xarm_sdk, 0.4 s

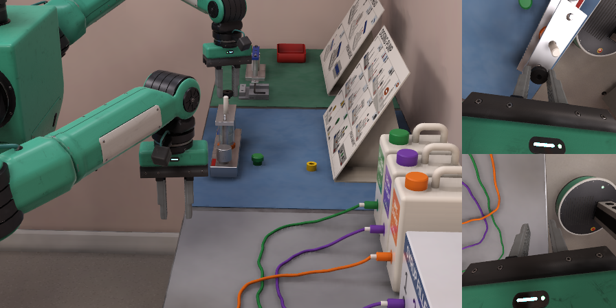R 449 -317 156, 0 1 -100, -100 -9 0, 31. L 509 307 156, 0 -1 -100, -95 -31 0, 27. Base. Camera 589 -1461 760, -4 92 -40, 100 4 0
right.set_servo_cartesian([448.8, -317.0, 156.4, -179.9, 0.7, -84.9])
right.set_gripper_position(237)
left.set_servo_cartesian([508.8, 306.9, 156.4, 179.8, -0.3, -72.0])
left.set_gripper_position(206)
base.move(0.0, 0.0, 0.0)

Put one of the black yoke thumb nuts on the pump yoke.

right.set_servo_cartesian([448.8, -316.7, 156.5, -179.9, 0.7, -85.0])
left.set_servo_cartesian([508.9, 307.9, 147.1, 180.1, -1.1, -72.0])
left.set_gripper_position(114)
